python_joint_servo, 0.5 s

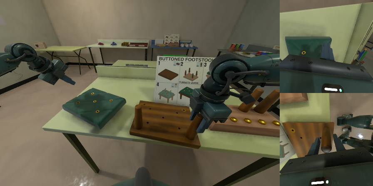R joints 133 52 -120 127 -66 81 153, 342 -202 914, 0 -1 -100, -100 -4 0, 44. L joints 96 68 -80 85 -85 73 -98, 568 392 955, 49 -23 -84, 76 -36 54, 0. Torso joints 258. Base. Camera 117 2 1203, 82 2 -57, 3 -100 0
right.servo_j([2.328, 0.916, -2.099, 2.220, -1.158, 1.406, 2.674])
right.gripper.move(0.044)
left.servo_j([1.667, 1.179, -1.390, 1.477, -1.476, 1.279, -1.717])
left.gripper.move(0.000)
torso.move(0.258)
base.move(0.000, 0.000, 0.000)

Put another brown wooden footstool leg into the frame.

right.servo_j([2.327, 0.928, -1.955, 2.162, -1.078, 1.550, 1.942])
right.gripper.move(0.050)
